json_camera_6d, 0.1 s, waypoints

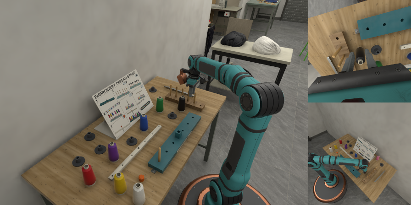R 249 -59 1344, -1 83 56, -54 47 -70, 32. Base. Camera 883, 1 -82 -57
{"arm": {"position": [0.249, -0.059, 1.344], "rotation": [0.843, 0.310, -0.439, -0.537, 0.467, -0.703], "gripper": 0.032}, "base": [0.000, 0.000, 0.000]}

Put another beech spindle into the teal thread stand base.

{"arm": {"position": [0.277, -0.092, 1.392], "rotation": [0.844, 0.311, -0.437, -0.536, 0.479, -0.695], "gripper": 0.032}, "base": [0.000, 0.000, 0.000]}
